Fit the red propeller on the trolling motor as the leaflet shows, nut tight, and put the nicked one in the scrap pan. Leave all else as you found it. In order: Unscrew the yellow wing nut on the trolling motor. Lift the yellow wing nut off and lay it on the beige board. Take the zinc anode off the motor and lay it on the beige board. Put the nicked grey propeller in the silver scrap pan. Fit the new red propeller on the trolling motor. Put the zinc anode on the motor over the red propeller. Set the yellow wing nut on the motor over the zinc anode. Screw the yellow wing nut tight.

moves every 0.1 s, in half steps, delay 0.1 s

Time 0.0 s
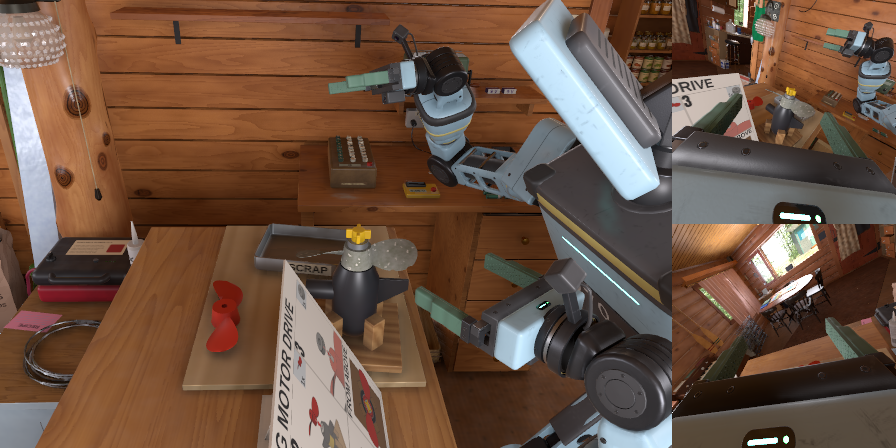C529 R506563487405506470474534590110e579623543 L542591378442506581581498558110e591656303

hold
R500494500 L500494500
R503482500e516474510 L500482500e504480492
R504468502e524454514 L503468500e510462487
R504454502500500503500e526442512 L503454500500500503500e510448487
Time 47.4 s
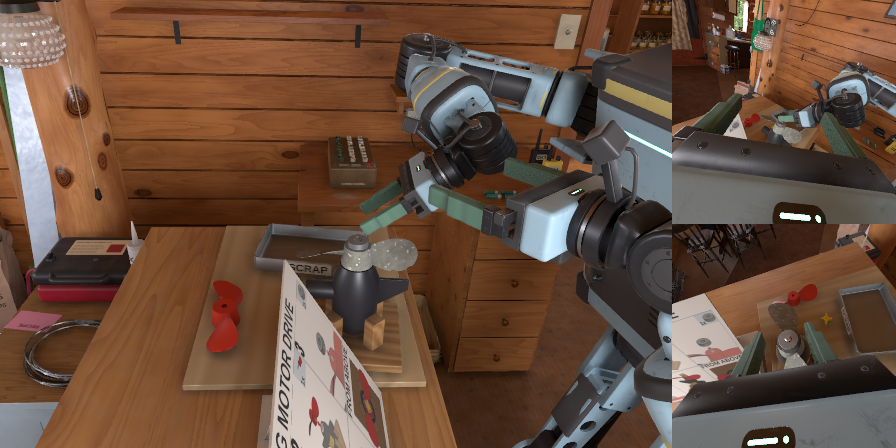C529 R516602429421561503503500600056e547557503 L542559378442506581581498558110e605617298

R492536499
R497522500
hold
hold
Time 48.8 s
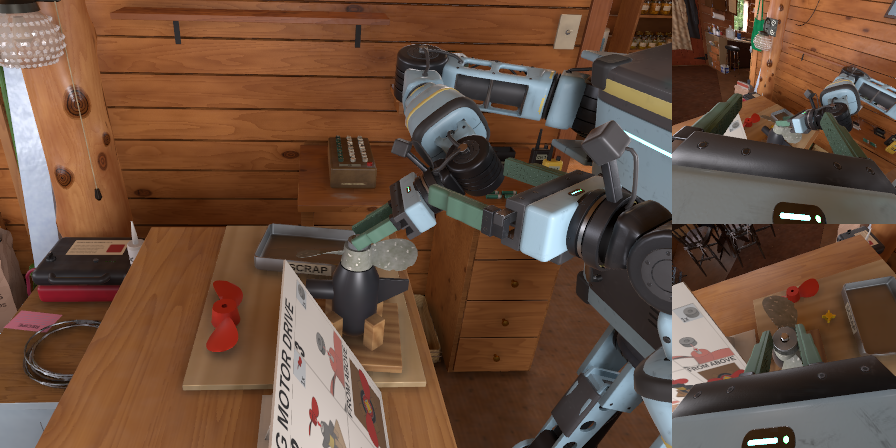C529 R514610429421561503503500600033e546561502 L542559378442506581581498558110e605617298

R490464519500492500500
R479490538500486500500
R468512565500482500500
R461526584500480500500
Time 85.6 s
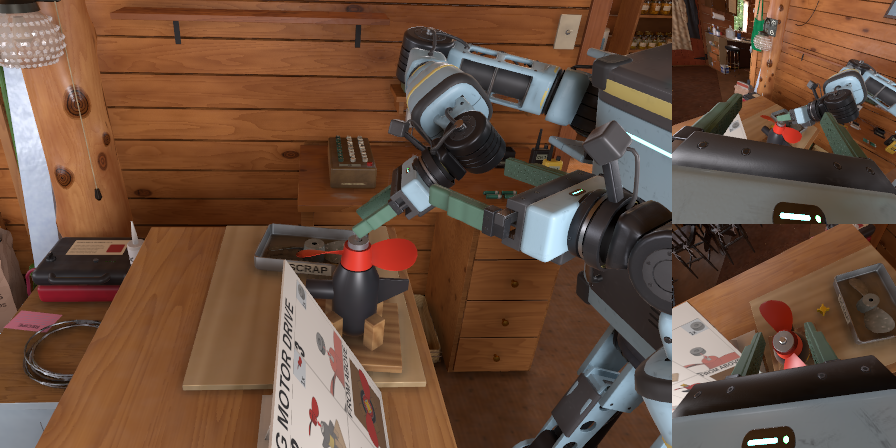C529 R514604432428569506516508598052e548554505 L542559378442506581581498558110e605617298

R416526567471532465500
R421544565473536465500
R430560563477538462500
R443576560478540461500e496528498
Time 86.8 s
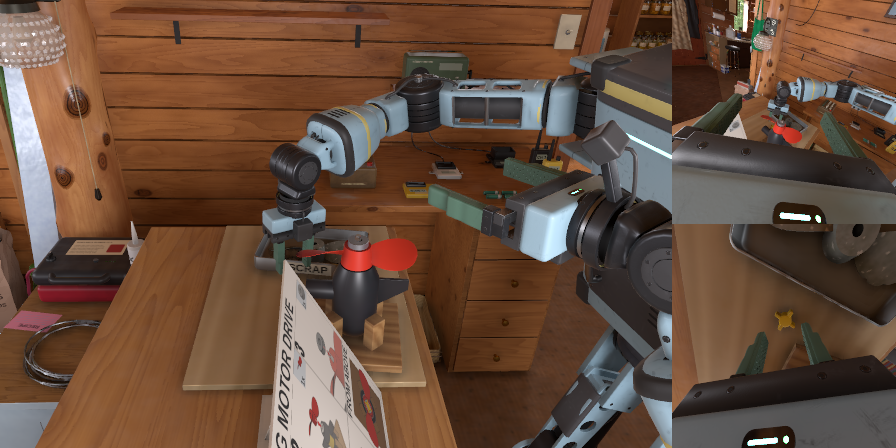C529 R486649462498600500586502551048e548577506 L542559378442506581581498558110e605617298

R503514500500502497500
hold
hold
hold
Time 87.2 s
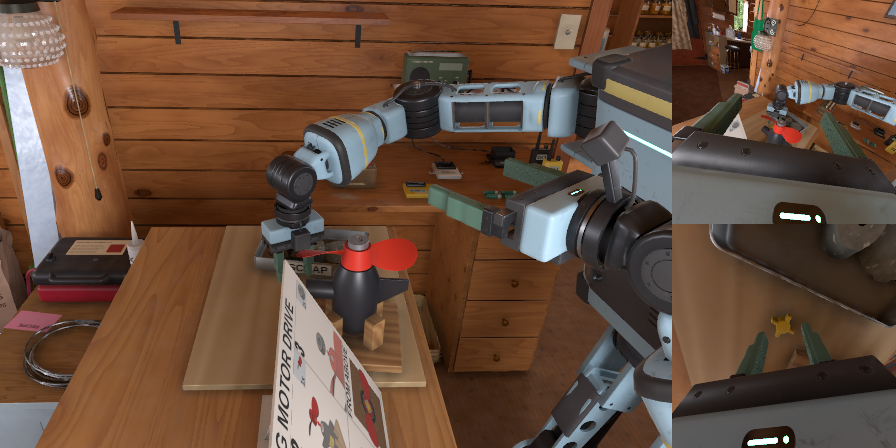C529 R487653462501600500588500548048e548579504 L542559378442506581581498558110e605617298

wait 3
R500518500500498500500
R500536500
R500540500500498500500
R498530501
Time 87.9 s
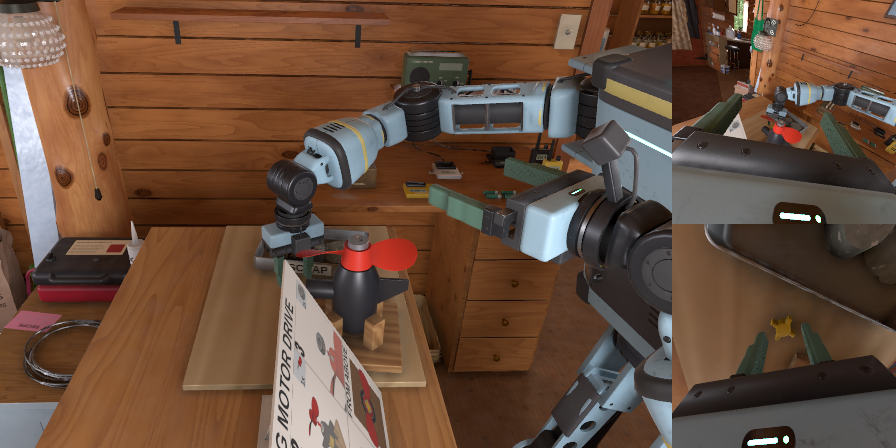C529 R487657462501600500587500549048e548580503 L542559378442506581581498558110e605617298

R500516500
hold
hold
R500502500500500500460
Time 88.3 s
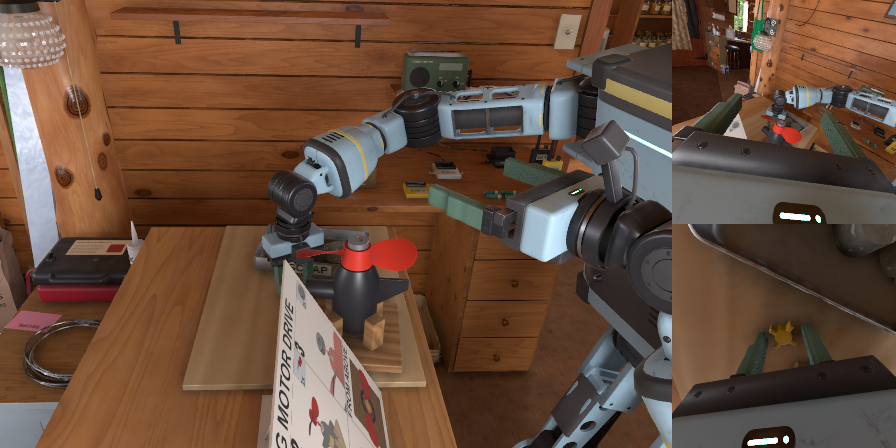C529 R487661462500600500587500549048e548583503 L542559378442506581581498558110e605617298

R500502500500500500460
R500500500500500500460
hold
hold
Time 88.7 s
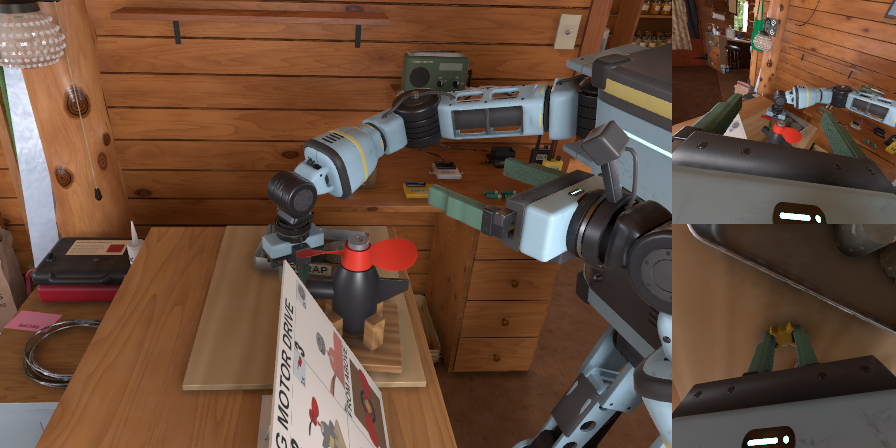C529 R487661462500600500587500549027e548583502 L542559378442506581581498558110e605617298

hold
R500478500
R502452499500502500500
R507422496500508500500
R516404492500512500500e503448526
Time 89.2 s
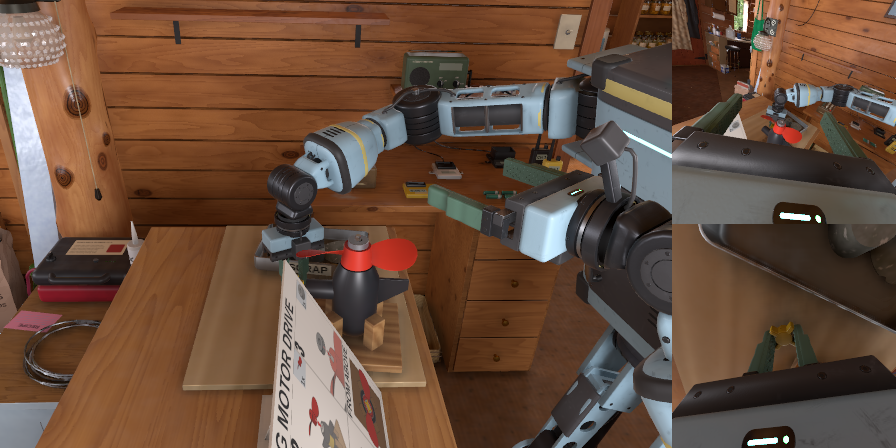C529 R487656462500600500587500549027e548580504 L542559378442506581581498558110e605617298

R527394485500516500500
R535394479500516497500
R541396471500518497500
R546402465502518499500
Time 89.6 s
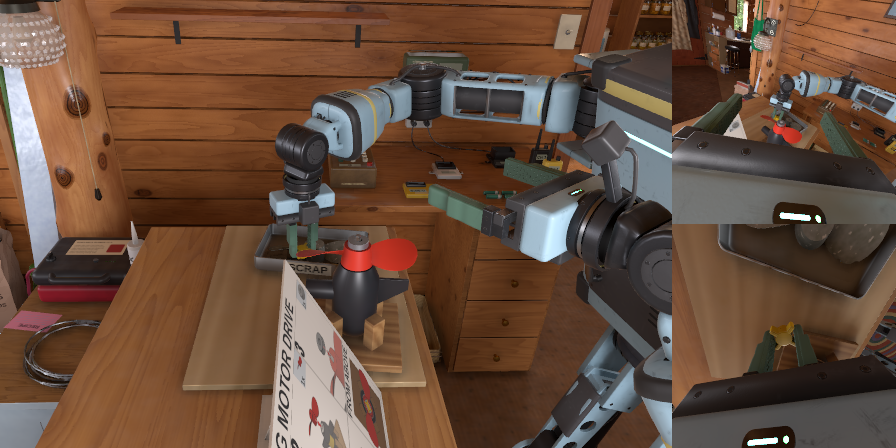C529 R492635459500600500592500539027e549570510 L542559378442506581581498558110e605617298

R550408454500518500500e501454502
R552412447499518498500
R554418437500518497500
R555428428500516497500
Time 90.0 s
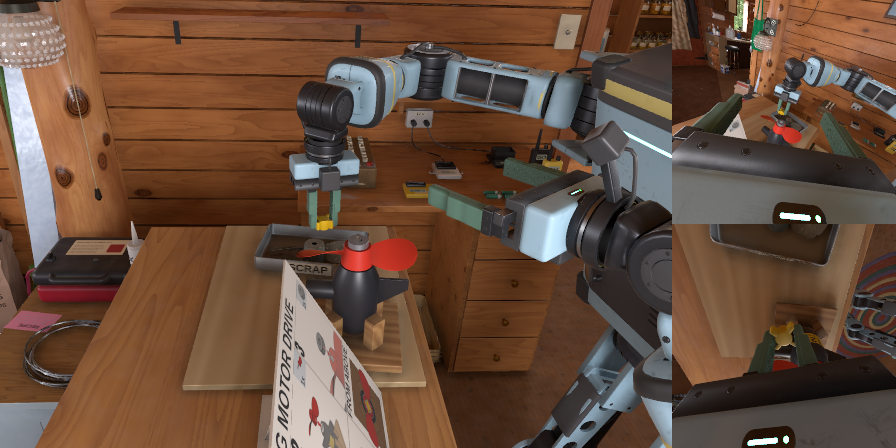C529 R502614450500600500596500526027e550561511 L542559378442506581581498558110e605617298

R553442423500516500500
R547460422500514500500e486472457
R536484439500512500500
R519504461500510500500
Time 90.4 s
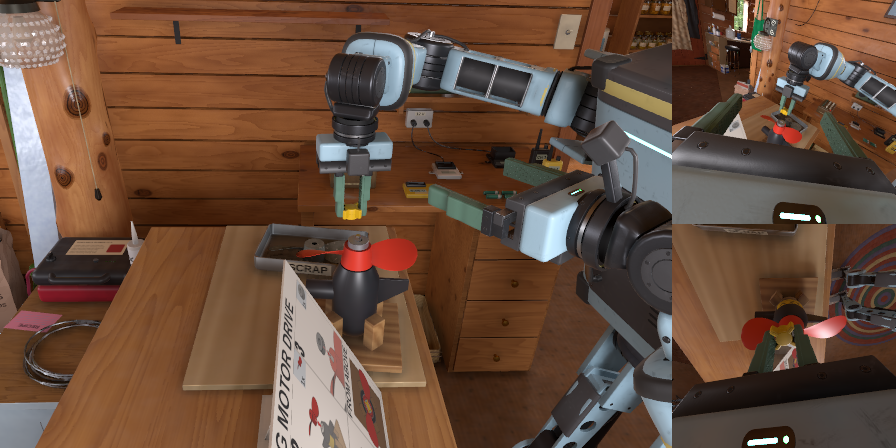C529 R514602434500600500599500515027e547554503 L542559378442506581581498558110e605617298

R509510482
hold
R500500500
hold
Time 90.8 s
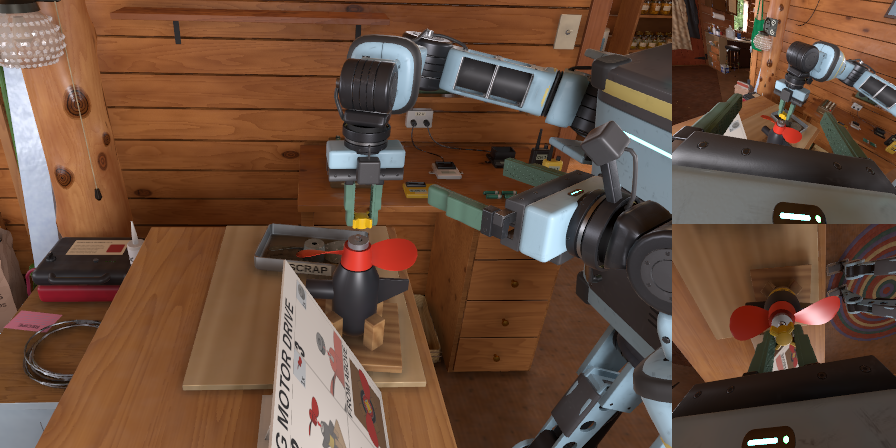C529 R516602429500600500599500510027e546554500 L542559378442506581581498558110e605617298

hold
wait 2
R500502500
R498504501
R498508501
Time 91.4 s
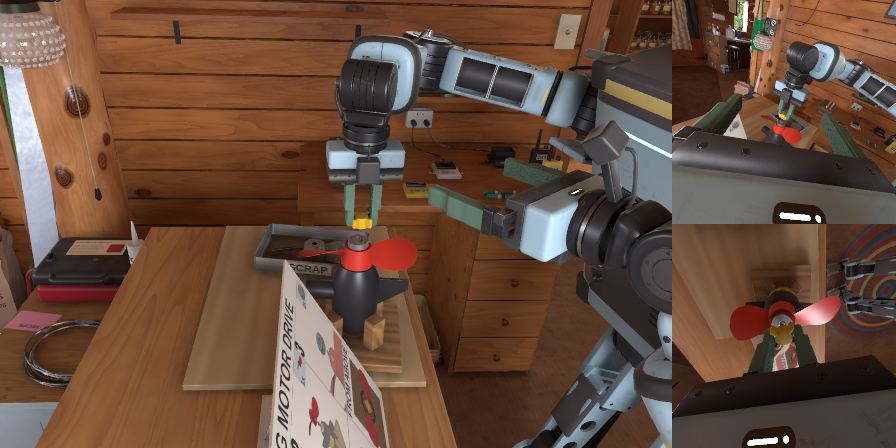C529 R516603429500600500599500510027e546554500 L542559378442506581581498558110e605617298

R498508501
R498508501
R498508501
R498510501
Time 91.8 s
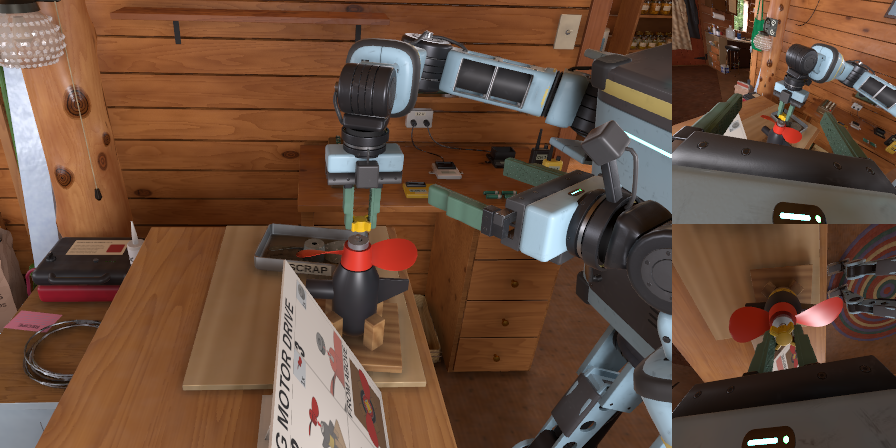C529 R516604429500600500599500510027e546555500 L542559378442506581581498558110e605617298

R498510501
R498508501
R498508501
R500508500
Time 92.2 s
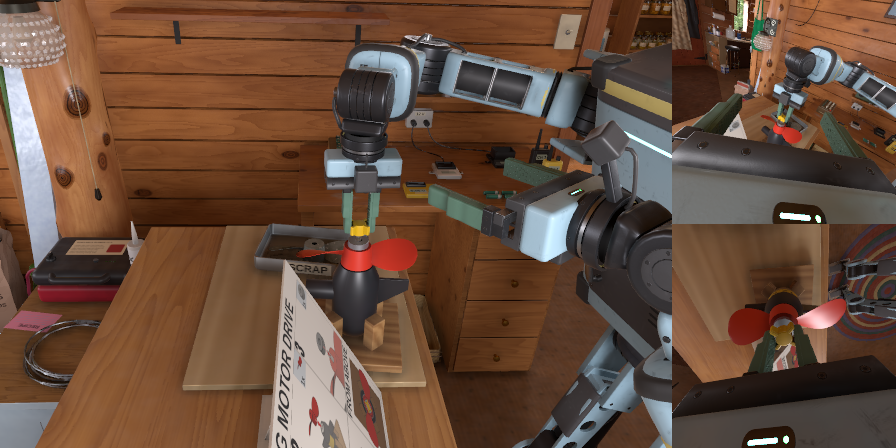C529 R516606429500600500599500510027e546556500 L542559378442506581581498558110e605617298

R500508500
R500508503
R500510503
R500500503
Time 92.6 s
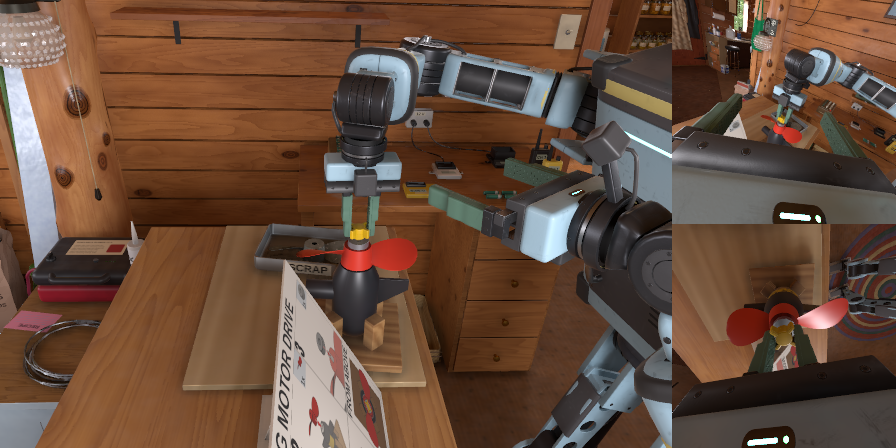C529 R515607429500600500599500510027e546557500 L542559378442506581581498558110e605617298

hold
hold
hold
hold
hold
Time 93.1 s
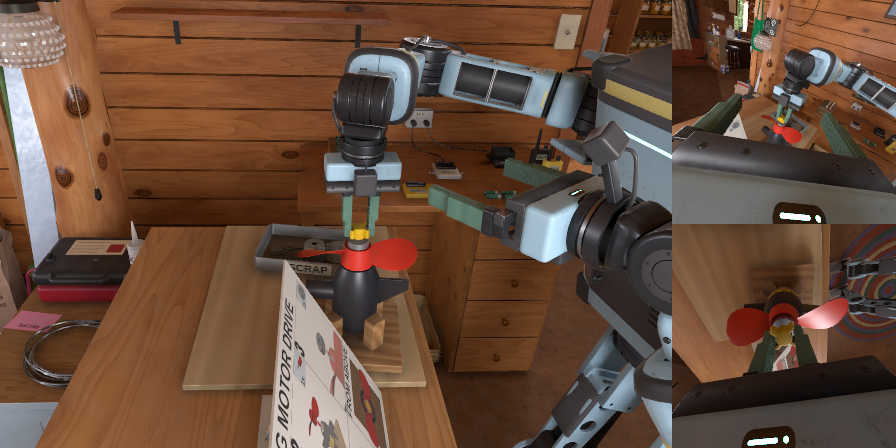C529 R515607429500600500599500510027e546557500 L542559378442506581581498558110e605617298

hold
R500502503500506500500
R500502503500542500500
R501502504502580499500
R501502504502598499500e501492502
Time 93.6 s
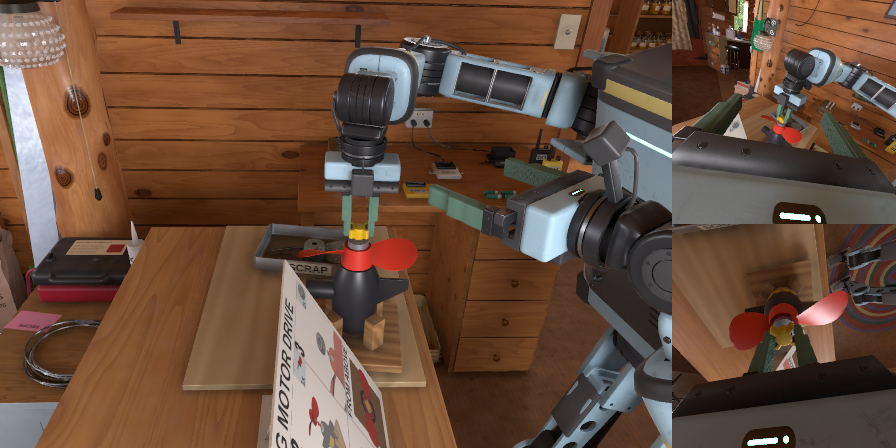C529 R515607429500600500600500490027e546557500 L542559378442506581581498558110e605617298

R500502503500602500500
R500502503502604499500
R501502504502604499500
R501502504503602500500e503492503
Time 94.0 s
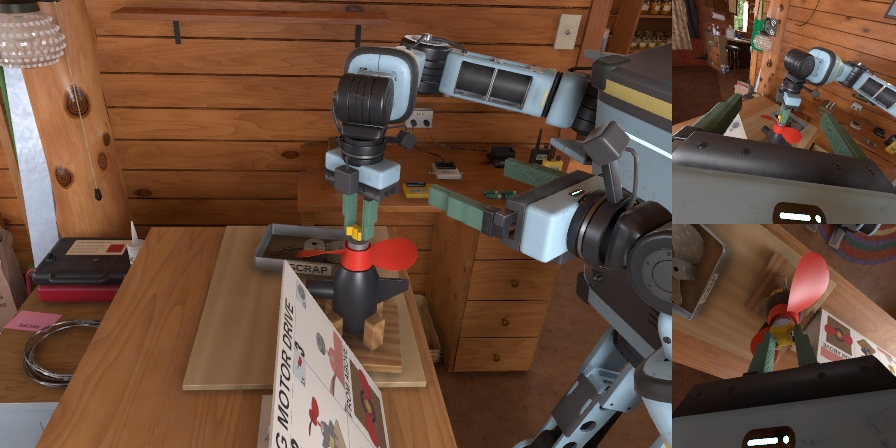C529 R515608429500600499566499425027e546556500 L542559378442506581581498558110e605617298

R501502504503602500500
R501502504502602499500
R501502504502602499500e502490499
R501502504502604499500
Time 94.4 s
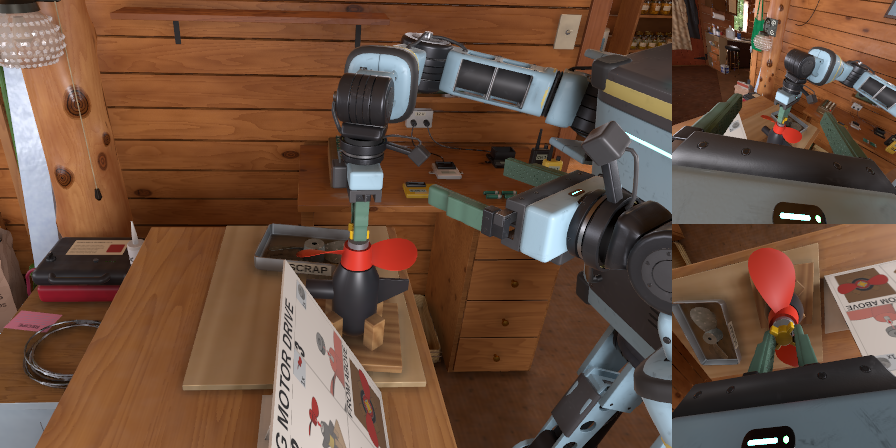C529 R515608429500600499498499400027e546555500 L542559378442506581581498558110e605617298

R501502504502604499500
R501502504502602499500e500492497
R501502504502598499500
R501502504502576499500
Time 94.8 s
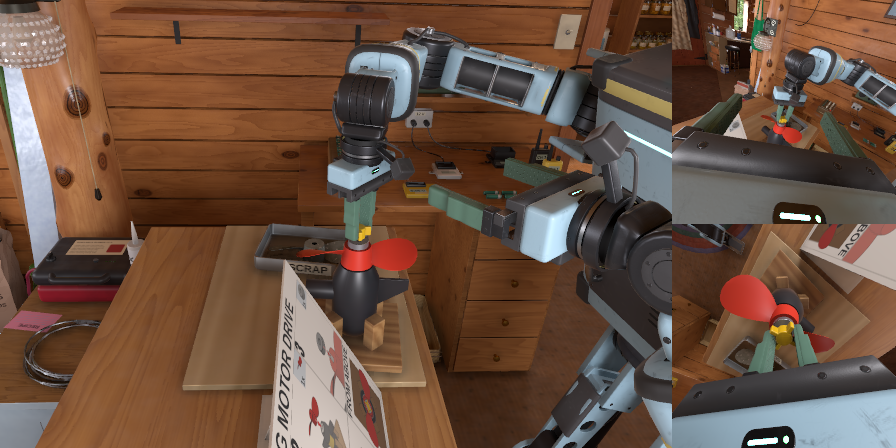C529 R515608429500600499431499428027e546553500 L542559378442506581581498558110e605617298

R501500504502550499500
R501498504502526499500
R501494504
hold
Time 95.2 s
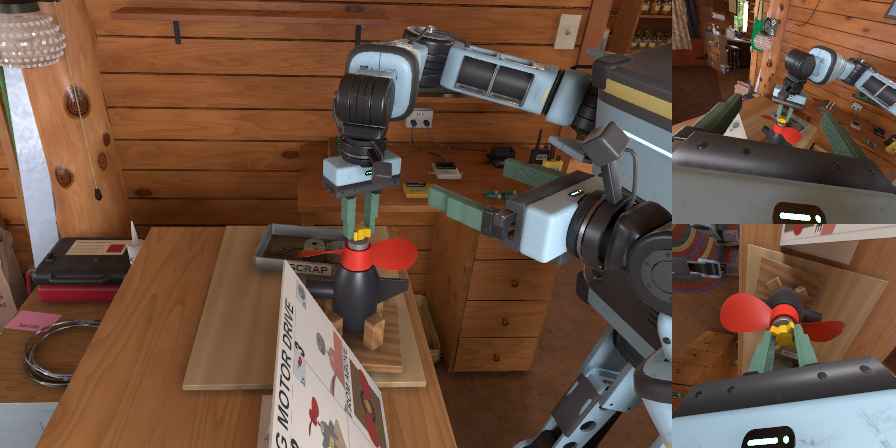C529 R515608429500600499412499453027e546552500 L542559378442506581581498558110e605617298

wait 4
R501500502500500500500
hold
hold
hold
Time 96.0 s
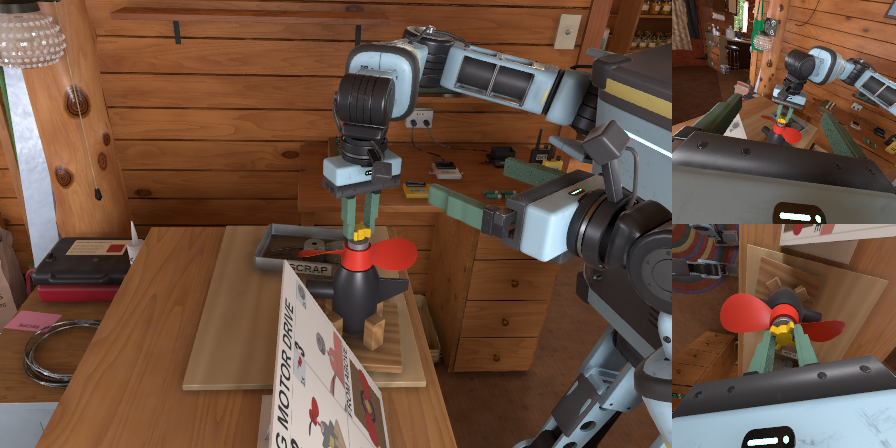C529 R515608429500600499412499453027e546552500 L542559378442506581581498558110e605616298

R500500500
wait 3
R500500500500500500519
hold
hold
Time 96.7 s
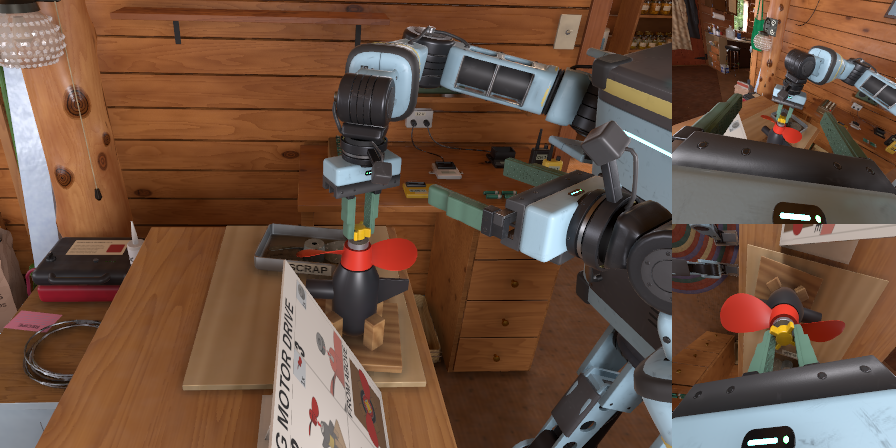C529 R515608429500600499412499453029e546552500 L542559378442506581581498558110e605617298

hold
R501500502502490499500
R500498503502450499500
R500496503502410499500
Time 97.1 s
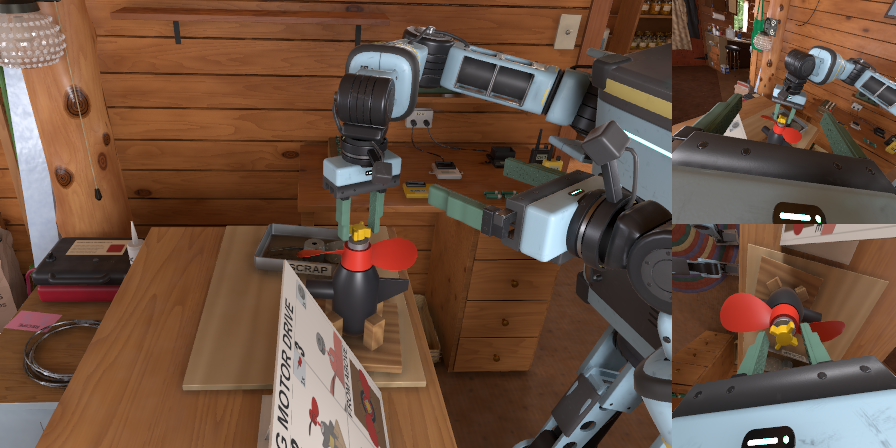C529 R516608429500600499413500451046e546553500 L542559378442506581581498558110e605617298

R500496503500392500500e500504500
R500500500499388498500
R500502500499388498500
R500504500500388500500e497508500
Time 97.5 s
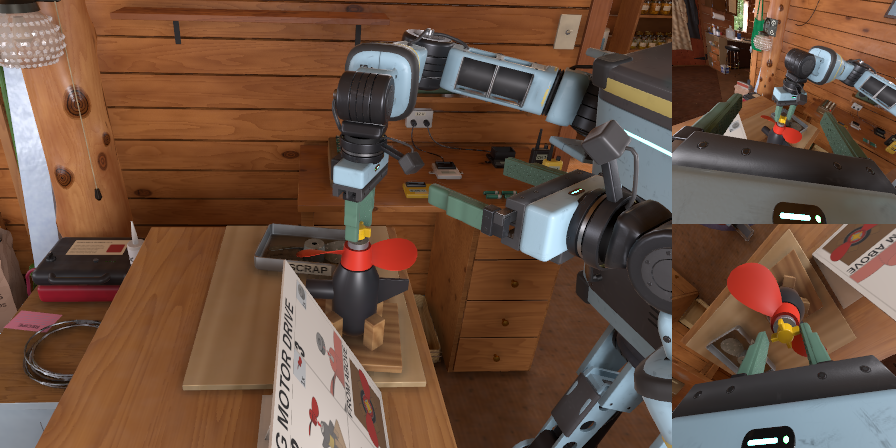C529 R515607429500600500468500405046e546554500 L542559378442506581581498558110e605616299

R500502500500388500500
R500502500500388500500
R500500500500388500500e500504500
R500500500500388500500
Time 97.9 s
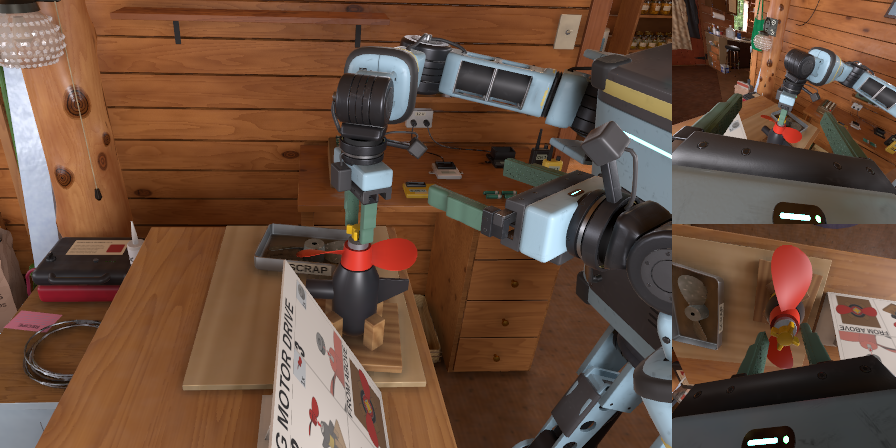C529 R515608429500600500549500413046e546556500 L542559378442506581581498558110e605617298

R500500500499388498500
R500502500499388498500e500504500
R500500500500388500500
R500498500500388500500
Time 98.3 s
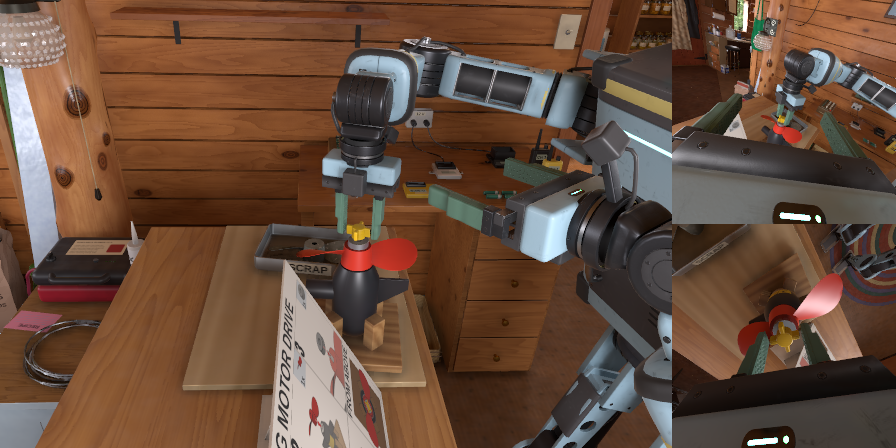C529 R516608429501600500597499477046e546557500 L542559378442506581581498558110e605617298

R500502500500388500500
R500500500500388500500e500502500
R500500500499388498500
R500498500499388498500
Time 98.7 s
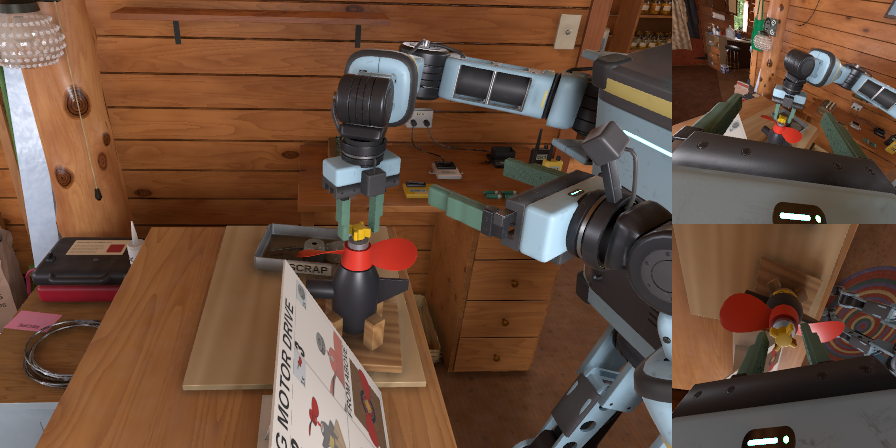C529 R516608429500600500583500556046e546559500 L542559378442506581581498558110e605617298

R500500500500388500500e500502500
R500500500498388501500
R500500500499388498500
R500502500499396498500e500504500
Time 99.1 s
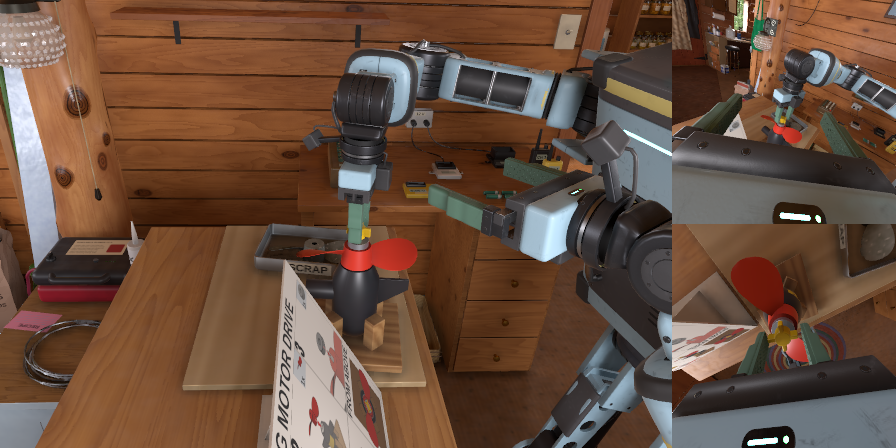C529 R515607429500600500514500599046e546559500 L542559378442506581581498558110e605616299

R499500498500422500500
R500498500500452500500
R500500500500478500500
hold
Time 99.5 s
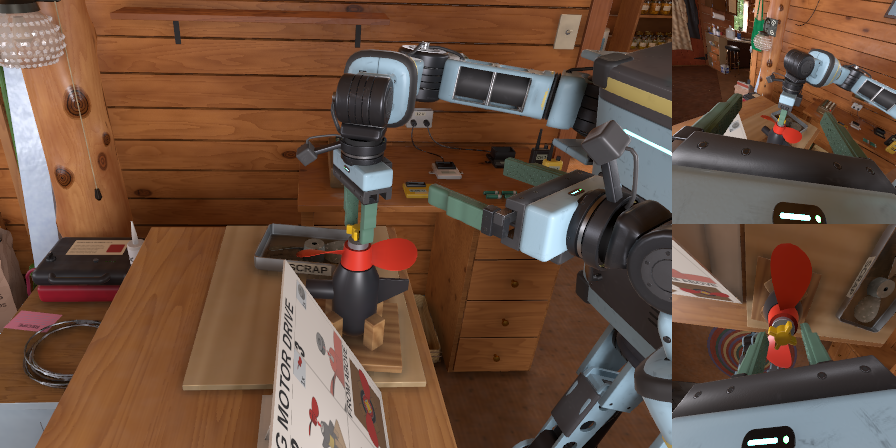C529 R516608429501600500456500590046e545560500 L542559378442506581581498558110e606616299

hold
R500500500500500500460
R500500500500500500460
R500500500500500500463
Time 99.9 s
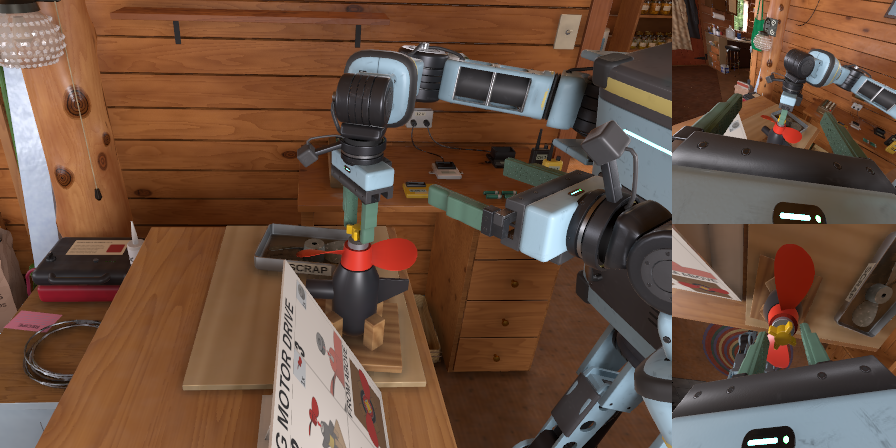C529 R515608429501600500454500589037e545560500 L542559378442506581581498558110e606616299

hold
R500500503500510500500
R500500503500550500500
R500500503500592500500e500494503
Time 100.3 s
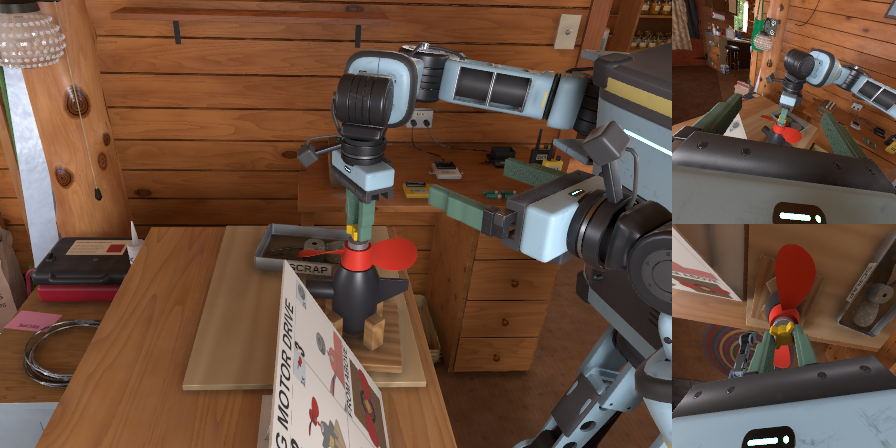C529 R515608429500600500456500590027e545560500 L542559378442506581581498558110e606616299

R500500503501610502500
R500500503501614502500
R500500503501614502500e501494502
R500500503503614500500
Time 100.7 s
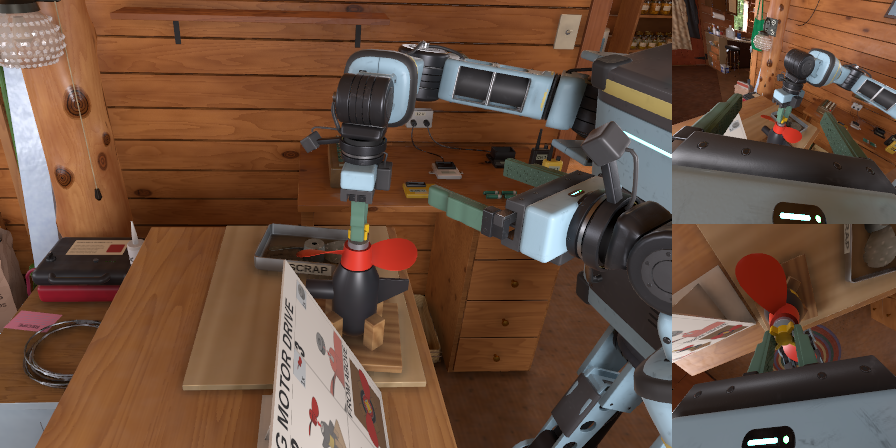C529 R515608429500600499527500596027e545560500 L542559378442506581581498558110e605617298

R500500503503614500500
R500500503503614500500e501492502
R500500503503614500500
R500500503503614500500
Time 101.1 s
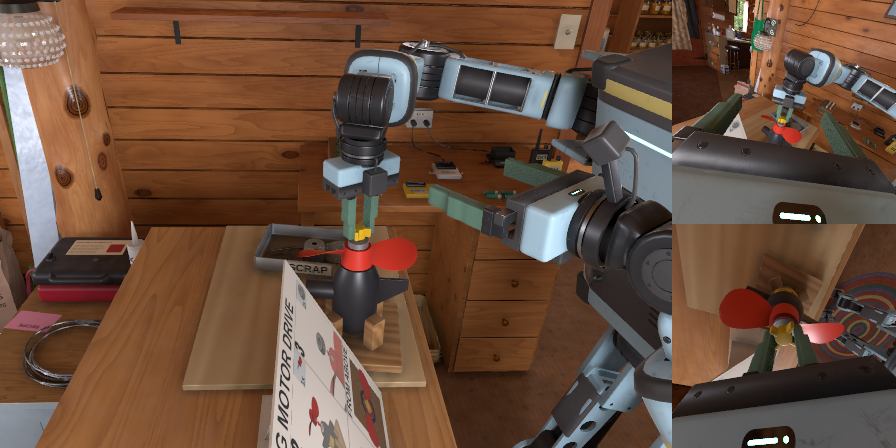C529 R515608429500600499590500544027e546558500 L542559378442506581581498558110e605617298

R500500503502612499500e502490499
R500500503502612499500
R500500503502612499500
R500500503502612499500e500492497
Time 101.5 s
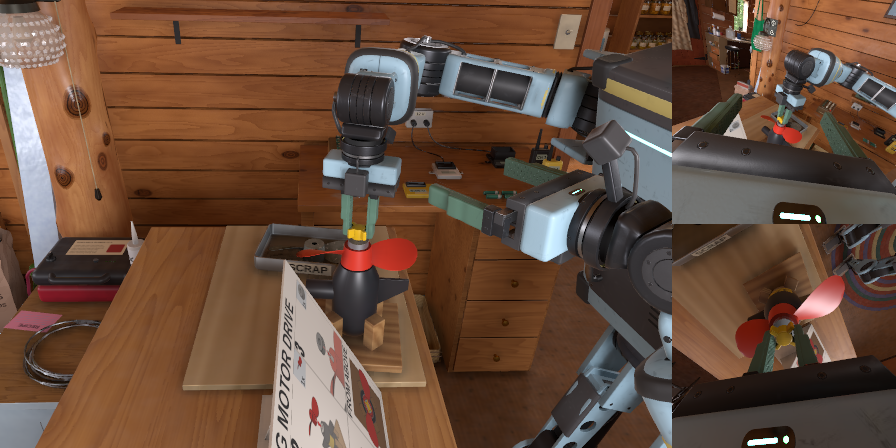C529 R515608429500600499593500463027e546557500 L542559378442506581581498558110e605616298

R500500503502612499500
R500500503502612499500
R500500503502612499500e499492498
R500500503502614499500
